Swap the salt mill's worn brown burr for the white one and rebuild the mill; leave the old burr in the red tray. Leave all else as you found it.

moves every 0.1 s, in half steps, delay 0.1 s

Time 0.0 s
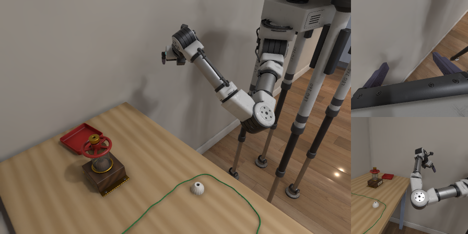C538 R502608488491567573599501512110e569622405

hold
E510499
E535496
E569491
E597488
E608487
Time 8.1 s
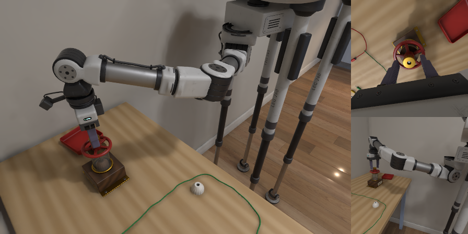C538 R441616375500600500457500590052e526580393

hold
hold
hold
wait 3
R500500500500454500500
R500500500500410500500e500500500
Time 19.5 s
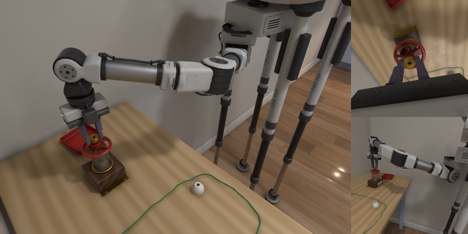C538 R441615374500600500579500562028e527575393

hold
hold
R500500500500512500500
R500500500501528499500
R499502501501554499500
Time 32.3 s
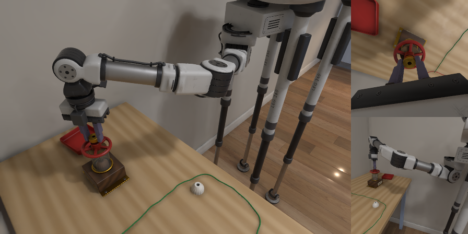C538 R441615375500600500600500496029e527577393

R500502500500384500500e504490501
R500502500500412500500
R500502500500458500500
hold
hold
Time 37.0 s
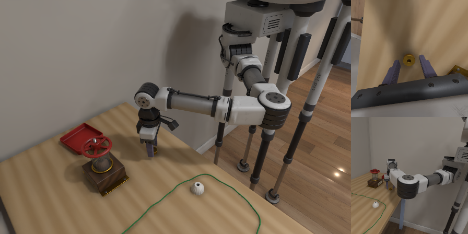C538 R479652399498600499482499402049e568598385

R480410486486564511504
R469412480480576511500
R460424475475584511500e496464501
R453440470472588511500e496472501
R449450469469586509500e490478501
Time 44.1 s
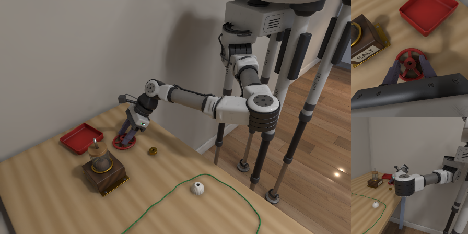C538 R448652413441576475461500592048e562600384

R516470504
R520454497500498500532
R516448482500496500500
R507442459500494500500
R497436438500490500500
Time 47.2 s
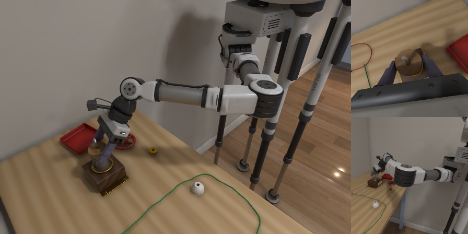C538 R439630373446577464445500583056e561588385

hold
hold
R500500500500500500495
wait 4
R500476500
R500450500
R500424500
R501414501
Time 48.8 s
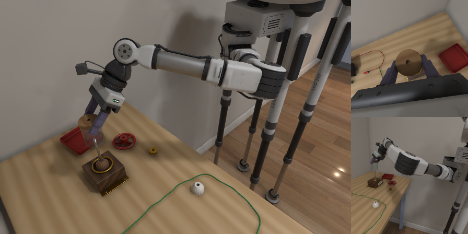C538 R439601374446577465445500583055e559575387

R533472501500496500500e525488503
R555500501500492500500e549498501
R575522504500490500500e569506501
R585546506500488500500e581520501
R585562506500490500500e581528504
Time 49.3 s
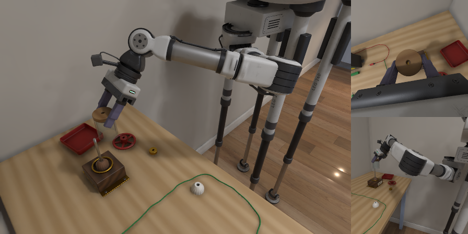C538 R452599374448576461440500580055e568572387

R575580504500490500500e571534506
R564590504500492500500e562542506
R558594504501492499500e554546506
R555594504501492499500e550548507
R545596503500494500500e544552507
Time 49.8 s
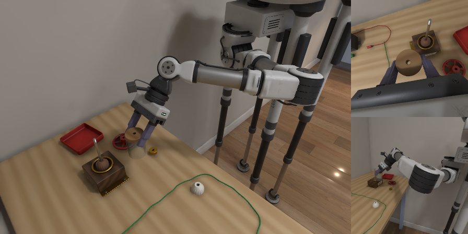C538 R470620376452576457434500575055e586582389

R534594503500496500500e533548507
R518578501e520542503
R508558500
R503538500
R501532501
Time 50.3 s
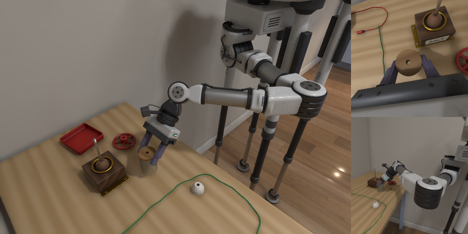C538 R476640376453577456432500573055e594593390

hold
R500504500
hold
hold
R500500500
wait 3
R500500500500500500521
hold
hold
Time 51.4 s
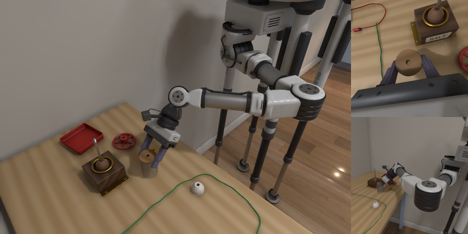C538 R476643376453576456432500573055e594595390

hold
hold
hold
R503494503
R513480510
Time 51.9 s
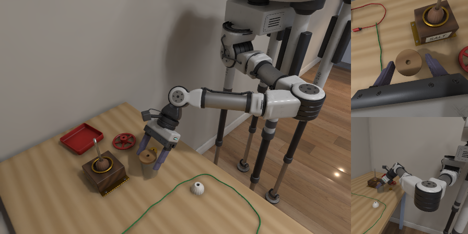C538 R476643376453576456432500573076e594595390

R518462518
R516446527
R504440527500504500482
R483446520500506500500
R458460511499508501500
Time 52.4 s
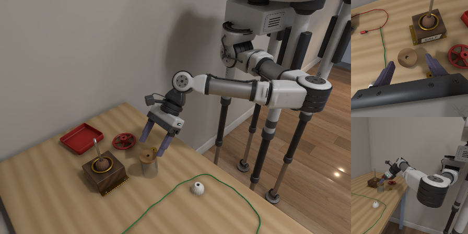C538 R479631381452576457433500574076e596589391

R429474500499510501500
R411486490499512501500
R401492486499514501500
R402496487499512501500
R415500489500510503500
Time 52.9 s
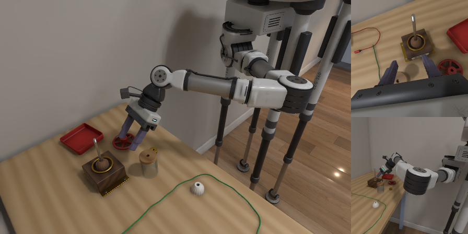C538 R459626380447576461441500581058e580586386

R432506489500508503500
R455516489
R475518492499502501500e479504499
R490512496
hold
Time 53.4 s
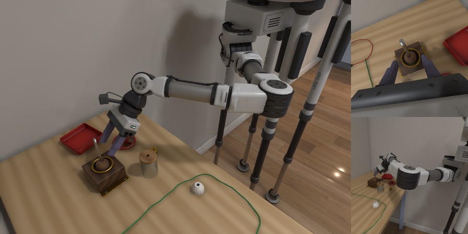C538 R445629378445575463444500583058e567588385

hold
R490518493
R480536486
R475548483
R477544483
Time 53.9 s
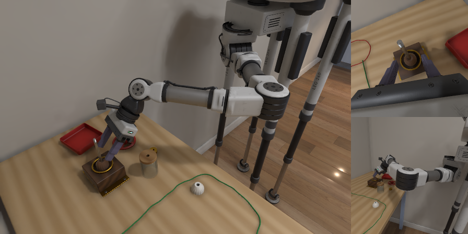C538 R443633376445575463444500583058e565590384

R482536487
R487526490
R494514494
hold
hold
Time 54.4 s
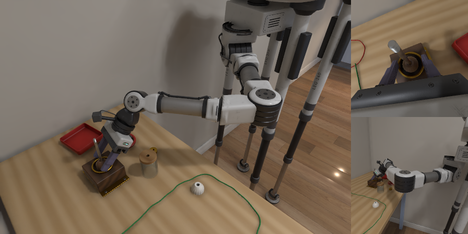C538 R439641373445575463444500583058e562595384

R499500501500500500471
hold
hold
hold
hold
R500500500
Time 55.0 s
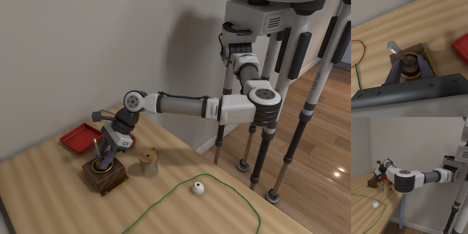C538 R439641373445575463444500583038e561595384

hold
hold
R500474500
R500448500500500500490
R500422500
R500412500
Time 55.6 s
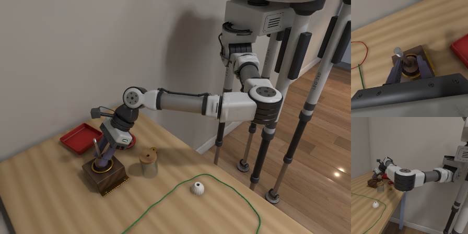C538 R439636373445575463444500583037e561592384

R500404500e499444504
R500406500
R499414501
R497428506500502500500
R489456514500504500500
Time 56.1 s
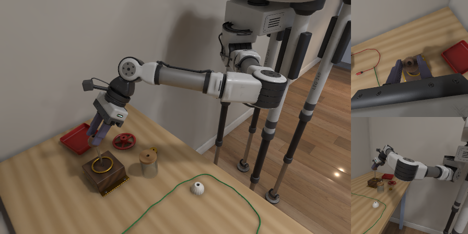C538 R439612374445575463444500583037e561580385

R477484528499506501500
R463512548499510501500e467498501
R452532565500514500500
R444542576500518500500
R438548582500520500500
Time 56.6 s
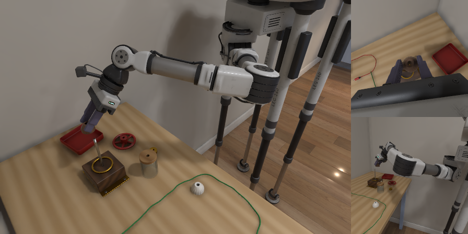C538 R432610383442575467451500587037e554578386

R436548586500520500500e435518509
R436550586500518500500
R436548586500518500500
R438550582501518501500
R449556571501516501500
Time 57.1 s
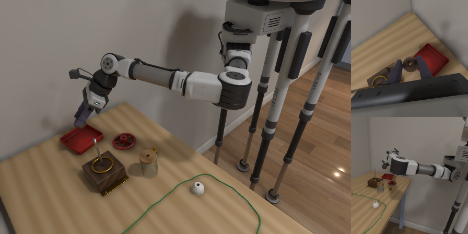C538 R416622405438575477466500594037e537584388

R463562551500512500500
R479556530
R490544513e487518504
R499524504500502500500
R500508500
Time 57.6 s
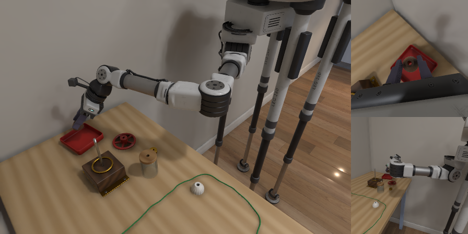C538 R407637416436575483474500597037e528592391

hold
hold
R500522500
R500546500
R500560500
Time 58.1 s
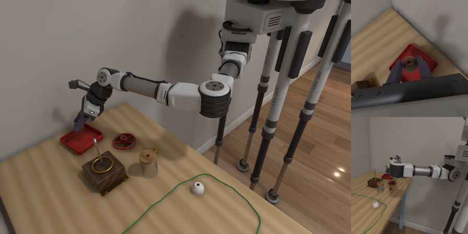C538 R407639416436575483475500597037e528593391

R500554500
R500542500
R500530500
R500516500
hold
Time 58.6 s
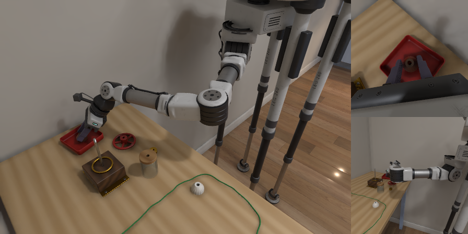C538 R407652416436575483475500597037e528600391

hold
R500502500500500500518
hold
hold
R500500500
hold
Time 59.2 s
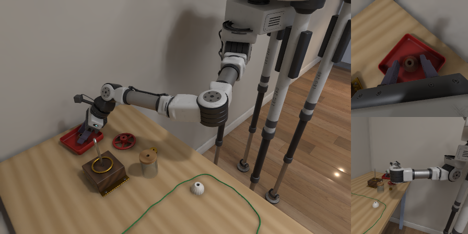C538 R407652416436575483475500597055e528601391

hold
R504486501
R510466501
R524444499500496500506
R544434493500494500500
R566438479500488500500
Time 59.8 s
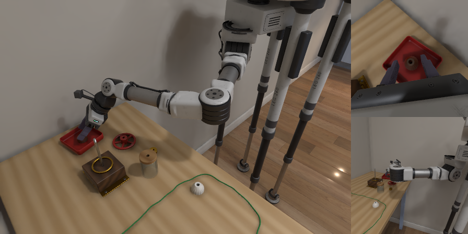C538 R409646417436575483474500597055e530597390

R588454463500482500500
R602464452501478499500
R612472445501476499500
R617474442500474497500e606476487
R620478442500474497500e610474494
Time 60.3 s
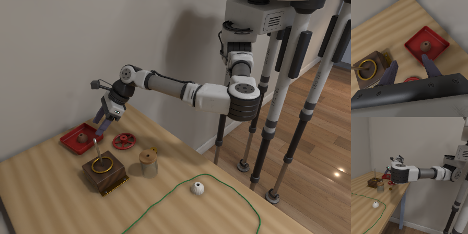C538 R432634407439575473459499591061e550591385

R620480442501474499500
R622486440501472499500
R622494440501472499500
R622500440500472497500
R622506440500472497500
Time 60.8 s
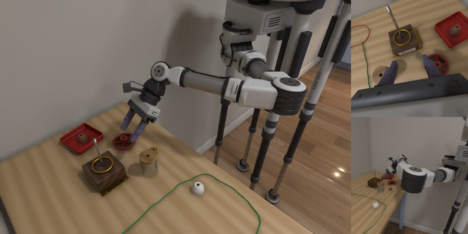C538 R463629393448575460439499579061e579587386

R622512440501472499500
R620518442501474499500
R620522442501474499500
R617524445500474500500
R614526448500474500500e589510564
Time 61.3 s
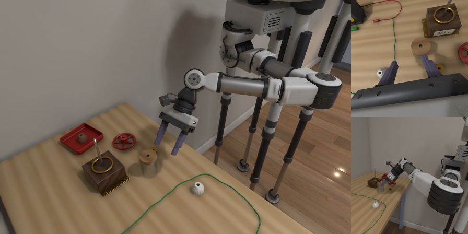C538 R494632377459576450422500563061e608590397

R600524453501476499500
R583520459501482499500
R555522467501488499500
R528526475499492499500
R510522484
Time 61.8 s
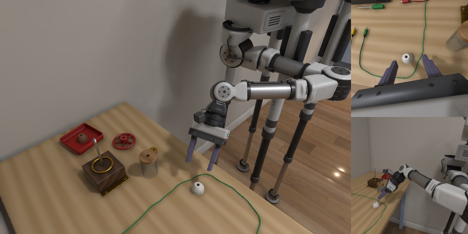C538 R518638366469577444412499548061e626593411

R501512493
hold
hold
R500500500
R497510494
R492526486
